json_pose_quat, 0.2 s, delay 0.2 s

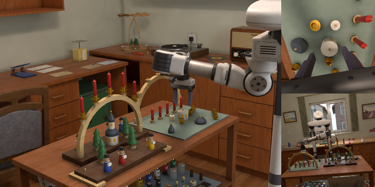R 668 -261 96, -1 1 -100, 100 0 -1, 65. Base. Camera -143 1484 706, 50 -82 -28, -86 -51 -3
{"arm": {"position": [0.668, -0.261, 0.096], "rotation": [0.006, -0.708, -0.706, -0.001], "gripper": 0.065}, "base": [0.000, 0.000, 0.000]}

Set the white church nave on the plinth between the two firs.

{"arm": {"position": [0.668, -0.272, 0.084], "rotation": [0.004, -0.708, -0.706, -0.001]}}
